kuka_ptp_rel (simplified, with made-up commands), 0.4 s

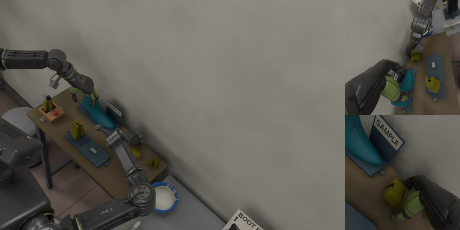R joints 94 14 -101 91 -123 65 -112, 540 40 14, 3 -5 -100, 95 32 1, 82, tips 15 -2 124, 21 95 126, 4 95 125, -12 96 122, -28 97 106. L joints 128 67 -107 110 111 -65 -2, 441 239 192, 0 -1 -100, -71 71 0, 50, tips 15 -14 124, 24 -79 125, 6 -80 125, -10 -40 66, -22 -39 60. Torso joints 226. Camera -80 -638 1419, 50 39 -77, 76 -63 17

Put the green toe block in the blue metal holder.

R: PTP_REL {A1 -0.01, A2 -0.01, A3 0.00, A4 -0.06, A5 0.02, A6 -0.02, A7 -0.04}
R: GRIP(49.8)
R: SET_thumb({thumb_x 0.5, thumb_y 6.8, thumb_z 0.0})
R: SET_index({index_x 0.0, index_y -10.6, index_z 0.0})
R: SET_middle({middle_x -0.9, middle_y -9.1, middle_z 0.5})
R: SET_ring({ring_x 0.0, ring_y -15.3, ring_z 0.1})
R: SET_little({little_x 0.7, little_y -12.9, little_z 2.3})
L: PTP_REL {A1 -0.03, A2 -0.03, A3 0.00, A4 -0.05, A5 0.01, A6 0.01, A7 -0.03}
